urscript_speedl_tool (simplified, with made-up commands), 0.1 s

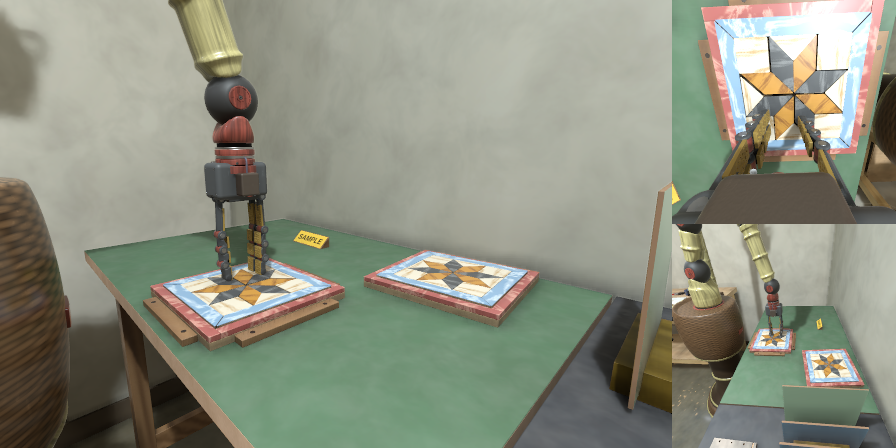R -168 196 595, 0 100 0, -73 0 -69, 45. Camera 1059, 0 20 98, 100 0 0

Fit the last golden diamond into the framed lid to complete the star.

speedl(in_tool([0.002, -0.003, -0.092, 0.00, 0.00, 0.00]), a=5)
rq_move(168)
